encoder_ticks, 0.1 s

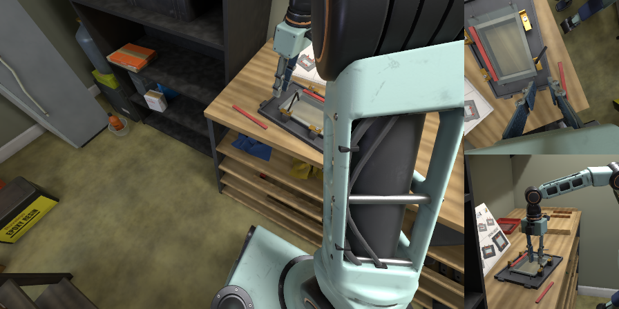R joints -56 30 -35 81 17 75 122, 480 285 1004, 0 0 -100, -98 21 0, 30. Torso joints 271. Base. Head 30 58. Camera -21 170 1393, 46 27 -85, 51 -86 0
1409,2386,1648,2970,2246,2899,3439,30,271,0,0,2048,2393,2709

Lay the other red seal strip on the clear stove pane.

1357,2386,1659,3022,2246,2846,3487,30,271,0,0,2048,2394,2709
